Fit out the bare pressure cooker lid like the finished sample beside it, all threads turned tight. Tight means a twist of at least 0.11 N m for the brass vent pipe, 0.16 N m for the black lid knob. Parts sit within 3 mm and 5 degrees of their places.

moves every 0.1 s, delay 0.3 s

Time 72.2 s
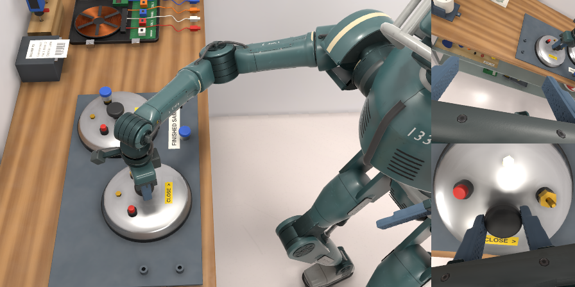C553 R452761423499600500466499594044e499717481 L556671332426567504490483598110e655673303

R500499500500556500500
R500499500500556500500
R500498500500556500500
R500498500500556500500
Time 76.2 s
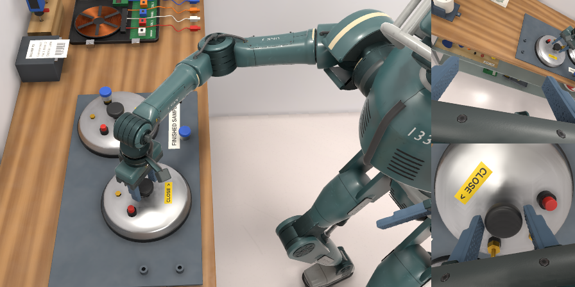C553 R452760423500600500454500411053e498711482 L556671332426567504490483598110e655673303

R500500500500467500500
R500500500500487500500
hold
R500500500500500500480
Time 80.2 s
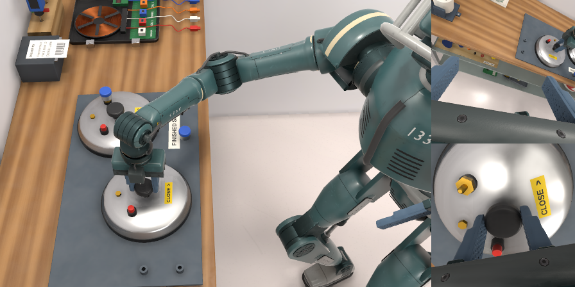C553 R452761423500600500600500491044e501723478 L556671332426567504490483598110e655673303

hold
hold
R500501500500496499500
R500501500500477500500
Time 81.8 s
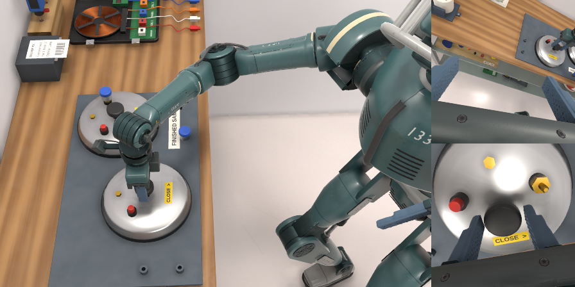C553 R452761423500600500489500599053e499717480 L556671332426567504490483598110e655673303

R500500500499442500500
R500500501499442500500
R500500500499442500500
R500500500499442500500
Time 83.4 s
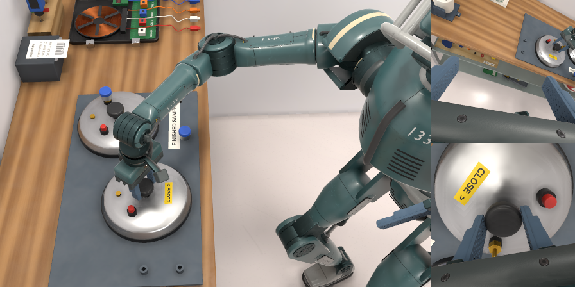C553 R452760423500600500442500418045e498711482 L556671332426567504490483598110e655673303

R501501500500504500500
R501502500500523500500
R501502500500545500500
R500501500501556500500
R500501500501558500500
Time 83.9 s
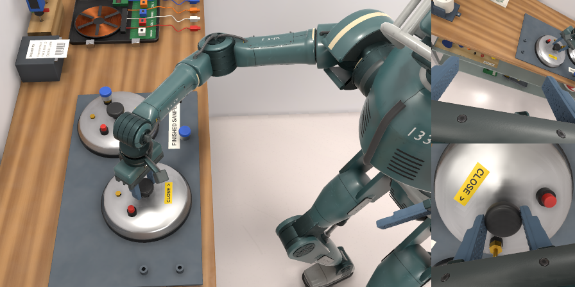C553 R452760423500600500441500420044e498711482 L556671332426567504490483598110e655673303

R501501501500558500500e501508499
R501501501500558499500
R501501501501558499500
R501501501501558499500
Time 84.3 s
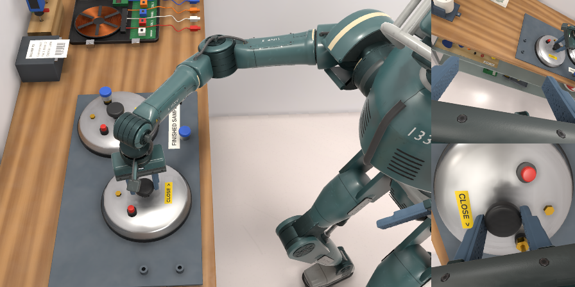C553 R452760423500600500401500488044e498712482 L556671332426567504490483598110e655673303

R501501501501558499500
R501501501501558499500
R501501501500558499500
R501501501500558499500
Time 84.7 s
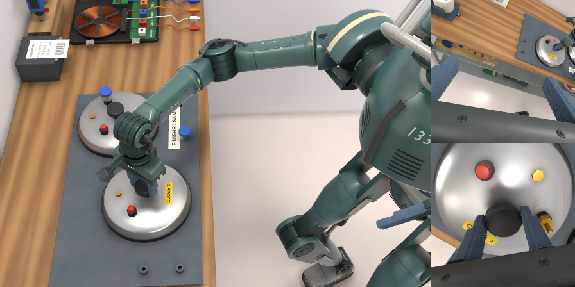C553 R452761423499600500425500566044e498715481 L556671332426567504490483598110e655673303

R501501501501557499500
R501501500501557499500
R501501500500558499500
R501500500500558499500
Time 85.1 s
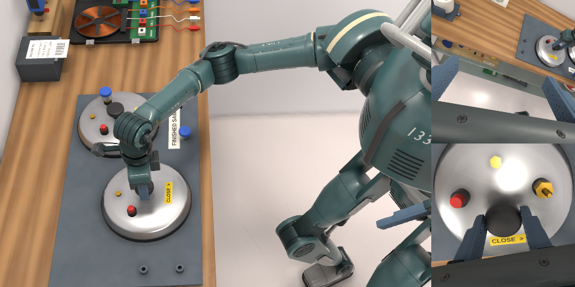C553 R452761423499600500498500600044e499717481 L556671332426567504490483598110e655673303

R501500500501558499500e503509495
R500500500501556499500
R500500500501550499500
R500500500500542499500
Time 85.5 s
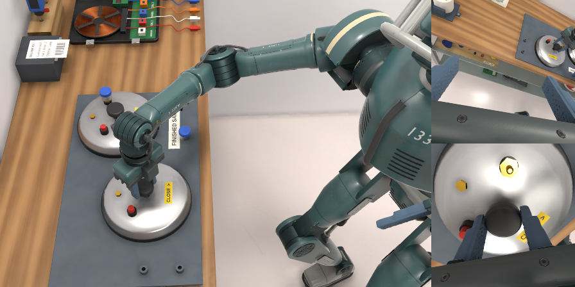C553 R452761423500600500573501568044e500719480 L556671332426567504490483598110e655673303

R500500500500532499500
R500500500500523499500
R500500500500513499500
hold
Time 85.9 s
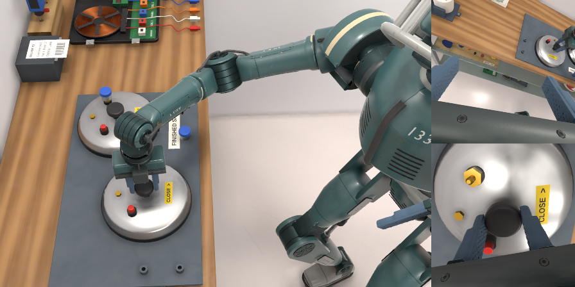C553 R452761423499600500600501508044e501722479 L556671332426567504490483598110e655673303

R500500501500503499500
hold
R500500501500502499514
hold
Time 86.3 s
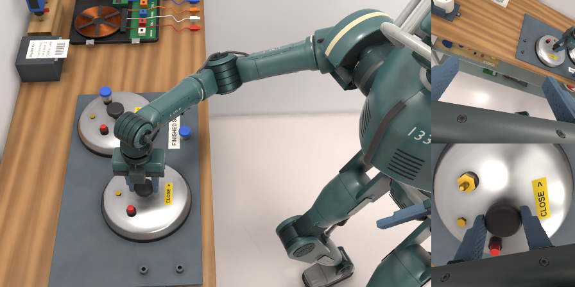C553 R452761423499600500600501494044e501723478 L556671332426567504490483598110e655673303

hold
R500500499500501500500
R500498499
R500490500
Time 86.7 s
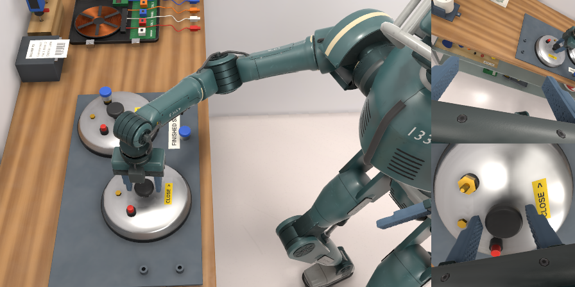C553 R452761423500600500600500493058e501723478 L556671332426567504490483598110e655673303

R501482503500498500500
R506480515500492503500
R511484528500484506492e503494540
R514491536501473509500e508493554
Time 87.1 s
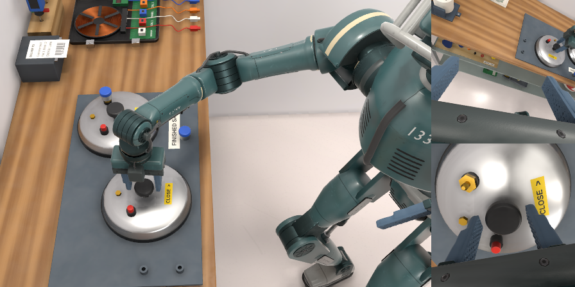C553 R452759423500600500600500492058e500722478 L556671332426567504490483598110e655673303

R514496538502463512500
R515499537504458514500
R515499538506458514500
R514499538508458515500
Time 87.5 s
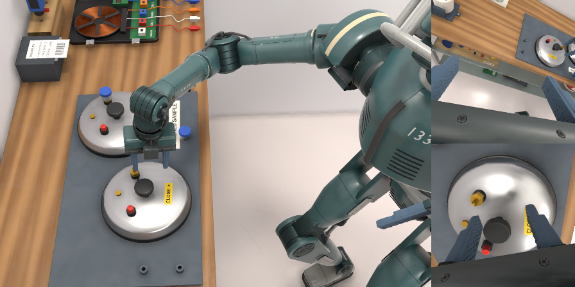C553 R457752434489599499597511522058e502720492 L556671332426567504490483598110e655673303

R514499538510458515500
R514500537512458516500
R514502536514460516500
R514508535516462516500
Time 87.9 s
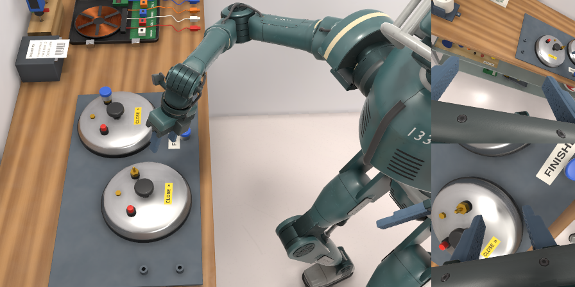C553 R463752450469595496562523575050e511716515 L556671332426567504490483598110e655673303

R513513533516466515500
R511517526513475511500
R508518518509484507500
R504513510504492503500
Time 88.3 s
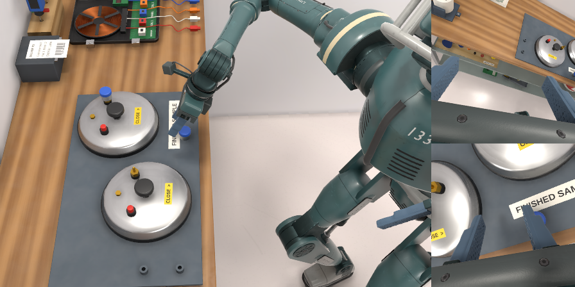C553 R469754466451587493507511599050e527706535 L556671332426567504490483598110e655673303

hold
hold
hold
hold
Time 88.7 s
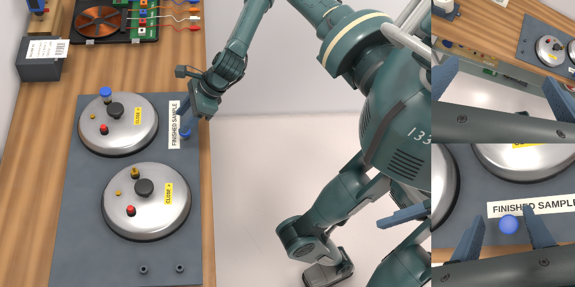C553 R472760473445583492485500599050e536698542 L556671332426567504490483598110e655673303

R501512501
R502523501
R502526501
R501520500
R501511500
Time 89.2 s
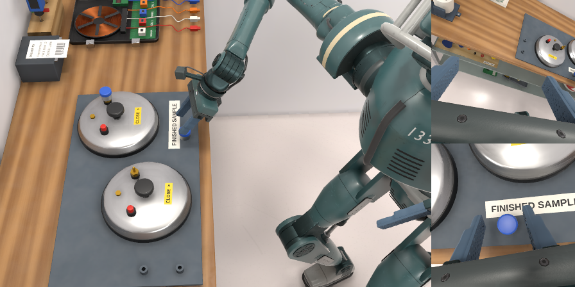C553 R472763473445583492486500599050e536698542 L556671332426567504490483598110e655673303

R500504500
hold
hold
R500500500500500500469
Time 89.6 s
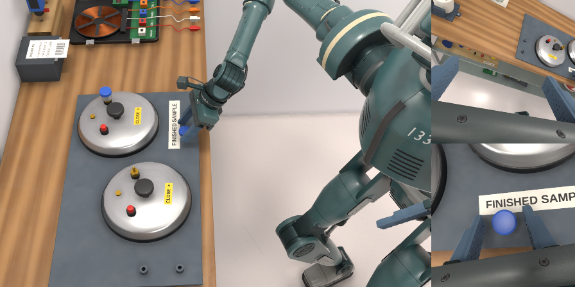C553 R473770473445583492486500599050e535701541 L556671332426567504490483598110e655673303

hold
hold
hold
hold
hold
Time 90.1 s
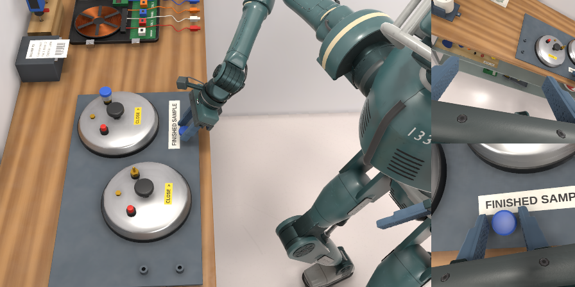C553 R472770473445583492486500599035e535701541 L556671332426567504490483598110e655673303

R500498500
R500489500
R499477499500499500500
R495462494500497500500
R490453486500495500500
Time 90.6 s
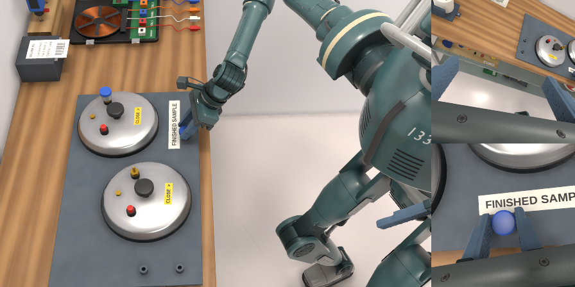C553 R473770473445583492486500599030e535701541 L556671332426567504490483598110e655673303

R480458474501493500500
R471470462500491500500
R466485454500490500500e460531466
R464495452500490501500e461527461
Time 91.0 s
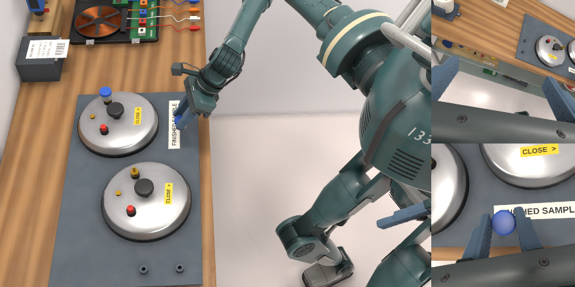C553 R470754469446583489481500598030e536699541 L556671332426567504490483598110e655673303

R463499450500491501500e463523457
R464500452499492501500
R471500462499494501500
R480501473500496501500
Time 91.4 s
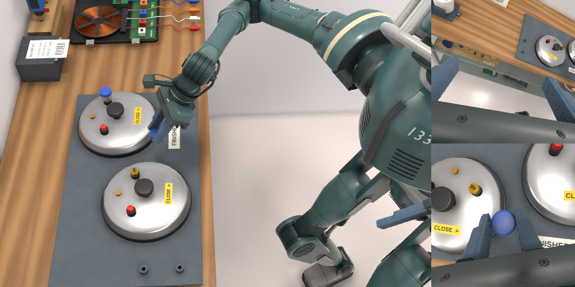C553 R455748450448583482467500594030e520710528 L556671332426567504490483598110e655673303

R489500486500498501500
R496500495
hold
hold
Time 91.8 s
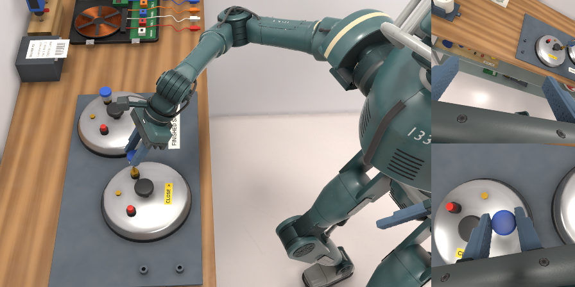C553 R444748435449583478459500591030e509716512 L556671332426567504490483598110e655673303

R500505501
R500510501
R500512501
R500510500
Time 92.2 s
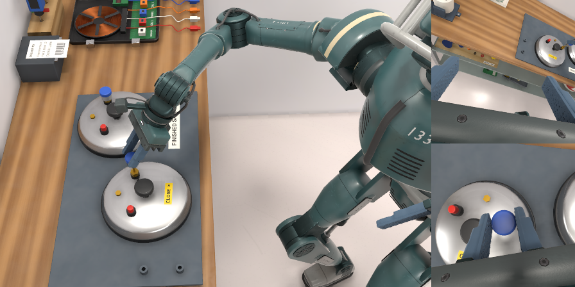C553 R444748435449583477459500591030e509717511 L556671332426567504490483598110e655673303

R500509500
R500510500
R500510500
R500509500
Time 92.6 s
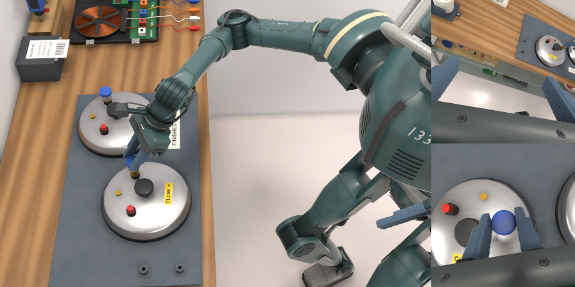C553 R444752435449583477459500591030e509718512 L556671332426567504490483598110e655673303

R501506500
hold
hold
R501503500500500499514
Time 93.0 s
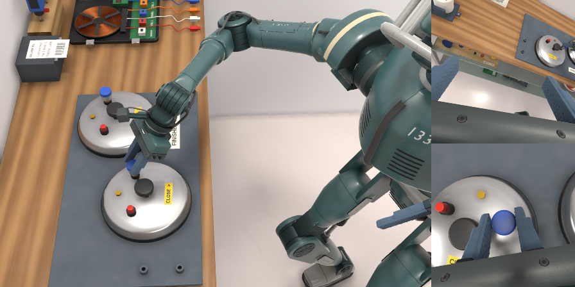C553 R443756435449583477459500591031e510719512 L556671332426567504490483598110e655673303

hold
hold
hold
R500499500
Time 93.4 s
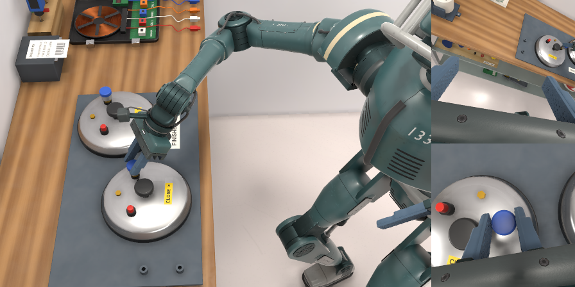C553 R444756435449583477459500591035e510719512 L556671332426567504490483598110e655673303

R500491500
R502481501
R513470504
R526464508500500500516
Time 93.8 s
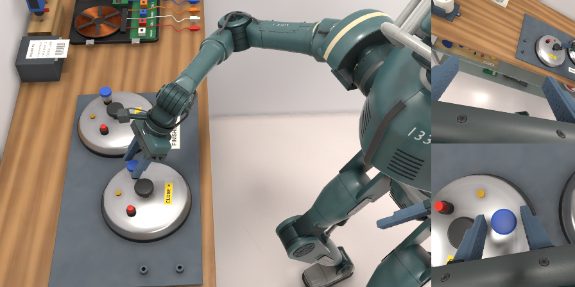C553 R444757435449583477459500591044e510720512 L556671332426567504490483598110e655673303

R541470513
R548480516
R543489514501500500500
R531494510
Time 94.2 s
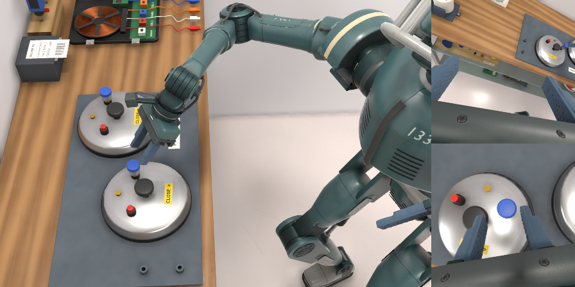C553 R451744437449583477459500591049e511716515 L556671332426567504490483598110e655673303

R517498505
hold
hold
hold
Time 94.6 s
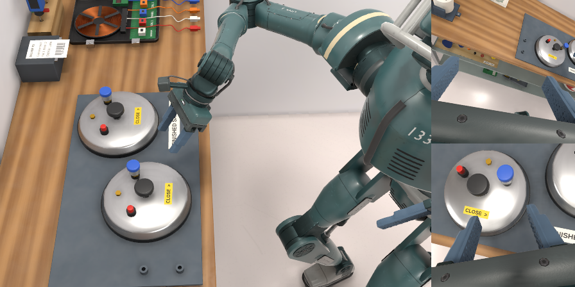C553 R467739442449583477459500591060e516711524 L556671332426567504490483598110e655673303

hold
hold
hold
hold
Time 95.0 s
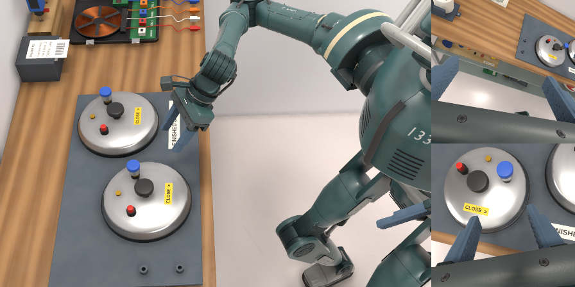C553 R468739442449583477459500591060e517711524 L556671332426567504490483598110e655673303

hold
hold
hold
hold
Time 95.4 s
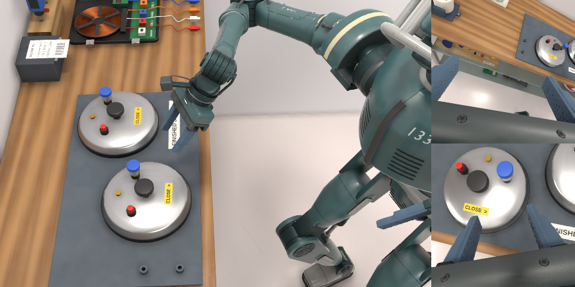C553 R468739442449583477459500591060e517711524 L556671332426567504490483598110e655673303

hold
hold
hold
hold
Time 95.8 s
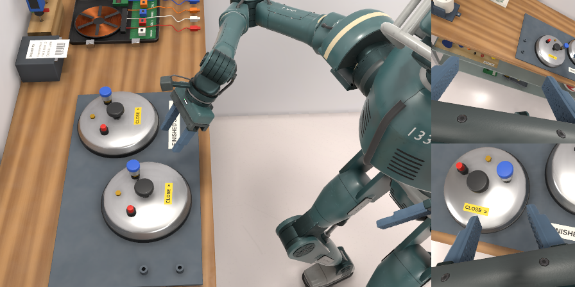C553 R468739442449583477459500591060e517711524 L556671332426567504490483598110e655673303

done
